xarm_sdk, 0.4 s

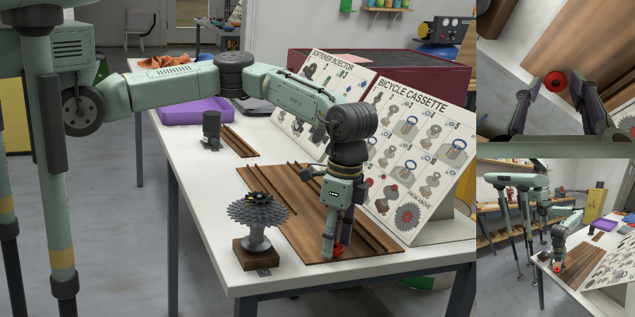R 489 -496 832, 0 0 -100, 97 23 0, 53. Base. Camera -237 -908 1322, 68 63 -37, 70 -72 5
arm.set_servo_cartesian([488.8, -496.2, 831.6, 180.0, -0.2, 103.5])
arm.set_gripper_position(376)
base.move(0.0, 0.0, 0.0)

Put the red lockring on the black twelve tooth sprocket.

arm.set_servo_cartesian([488.8, -496.4, 831.4, 180.0, -0.2, 103.4])
arm.set_gripper_position(219)
base.move(0.0, -0.1, 0.0)
